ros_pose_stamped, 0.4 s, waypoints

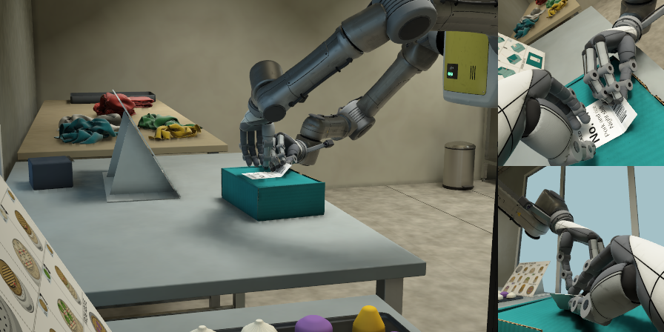R 614 -4 885, 29 86 -43, 67 14 73, 0, tips 17 43 134, 25 56 135, 6 55 134, -11 52 131. L 674 41 901, -9 -3 -100, -17 99 -1, 24, tips 15 -31 134, 24 -70 135, 7 -71 135, -12 -71 131. Base. Camera 1036 1613 1182, -20 -96 -18, -98 20 0
right_pose: {position: {x: 0.6138, y: -0.0037, z: 0.8855}, orientation: {x: -0.389, y: -0.749, z: -0.530, w: 0.080}}
right_gripper: {position: 0.0000}
right_thumb: {thumb_x: 0.0173, thumb_y: 0.0426, thumb_z: 0.1339}
right_index: {index_x: 0.0250, index_y: 0.0564, index_z: 0.1350}
right_middle: {middle_x: 0.0063, middle_y: 0.0552, middle_z: 0.1344}
right_ring: {ring_x: -0.0114, ring_y: 0.0524, ring_z: 0.1315}
left_pose: {position: {x: 0.6741, y: 0.0414, z: 0.9010}, orientation: {x: 0.083, y: -0.995, z: 0.011, w: 0.045}}
left_gripper: {position: 0.0237}
left_thumb: {thumb_x: 0.0152, thumb_y: -0.0306, thumb_z: 0.1344}
left_index: {index_x: 0.0244, index_y: -0.0703, index_z: 0.1353}
left_middle: {middle_x: 0.0070, middle_y: -0.0705, middle_z: 0.1353}
left_ring: {ring_x: -0.0117, ring_y: -0.0712, ring_z: 0.1309}
base: {forward: 0.0000, left: 0.0000, turn_left: 0.000}

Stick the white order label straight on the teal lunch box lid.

right_pose: {position: {x: 0.6135, y: -0.0042, z: 0.8851}, orientation: {x: -0.390, y: -0.749, z: -0.530, w: 0.081}}
right_thumb: {thumb_x: 0.0153, thumb_y: 0.0486, thumb_z: 0.1319}
right_index: {index_x: 0.0246, index_y: 0.0543, index_z: 0.1341}
right_middle: {middle_x: 0.0064, middle_y: 0.0517, middle_z: 0.1325}
right_ring: {ring_x: -0.0113, ring_y: 0.0496, ring_z: 0.1304}
left_pose: {position: {x: 0.6782, y: 0.0158, z: 0.8810}, orientation: {x: 0.083, y: -0.996, z: 0.011, w: 0.043}}
left_thumb: {thumb_x: 0.0150, thumb_y: -0.0302, thumb_z: 0.1346}
left_ring: {ring_x: -0.0117, ring_y: -0.0718, ring_z: 0.1310}
base: {forward: 0.0000, left: -0.0001, turn_left: 0.000}
